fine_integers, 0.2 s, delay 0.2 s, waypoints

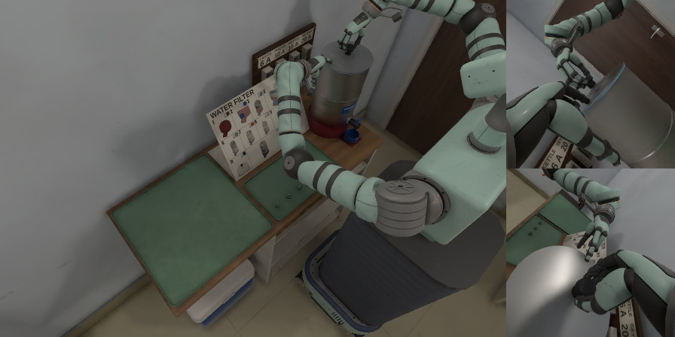R 522 -218 1190, 0 -1 -100, 35 94 -1, 25, tips 12 20 104, 18 58 105, 3 59 105. L 533 -101 1138, 3 -58 -82, -3 82 -58, 58, tips 12 11 103, 13 -84 105, 6 -36 62. Base. Camera 31 680 1870, 41 -37 -83, -67 -75 0
52186,-21811,118978,-5514,-30921,188,2542,1162,2040,10405,1803,5833,10500,306,5851,10464,53335,-10067,113754,-640,29776,-9465,5797,1229,1055,10319,1274,-8389,10519,555,-3617,6184,0,0,0

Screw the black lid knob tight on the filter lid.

52299,-21712,119011,-15609,-27214,129,1042,1525,3540,10059,1733,4912,10253,405,5607,10364,53395,-10052,113372,-666,29882,-9388,4300,1203,1103,10308,1425,-7392,10706,556,-3629,6144,7,11,0
